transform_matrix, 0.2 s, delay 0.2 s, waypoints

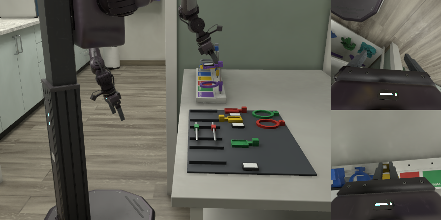R 617 -34 913, 42 -28 -86, -55 -84 0, 17. L 221 270 638, 30 0 -96, 0 100 0, 110. Base. Camera -431 -1476 1305, 44 83 -33, 88 -47 -1
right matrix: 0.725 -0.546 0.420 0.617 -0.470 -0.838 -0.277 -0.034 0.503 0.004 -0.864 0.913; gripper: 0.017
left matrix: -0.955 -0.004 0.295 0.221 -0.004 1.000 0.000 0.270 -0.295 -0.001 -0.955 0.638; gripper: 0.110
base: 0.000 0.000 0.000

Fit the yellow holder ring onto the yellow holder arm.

right matrix: 0.733 -0.532 0.424 0.618 -0.459 -0.847 -0.269 -0.034 0.502 0.003 -0.865 0.903; gripper: 0.036
left matrix: -0.955 -0.004 0.295 0.220 -0.003 1.000 0.001 0.269 -0.295 0.000 -0.955 0.637
